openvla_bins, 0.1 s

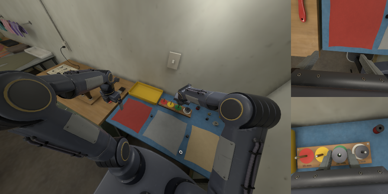R 279 43 774, 20 31 93, 88 36 -31, 37. L -204 50 638, 0 66 75, 88 35 -31, 110. Base. Camera 1541, 0 -66 -76

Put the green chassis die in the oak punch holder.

129 129 129 128 128 128 64 128 128 128 128 128 128 255 128 128 128
